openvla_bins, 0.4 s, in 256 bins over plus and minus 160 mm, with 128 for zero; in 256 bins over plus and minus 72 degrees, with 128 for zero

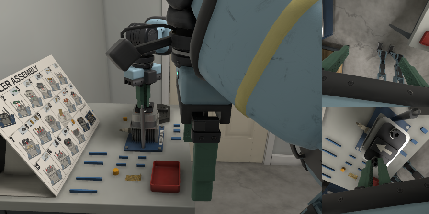R -54 -11 858, -1 92 39, 73 -26 63, 12. L 43 62 339, 0 92 39, 1 -39 92, 110. Base. Camera 471, 0 -92 -39

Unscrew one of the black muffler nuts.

128 128 128 128 48 94 0 128 128 128 128 128 128 255 128 128 128
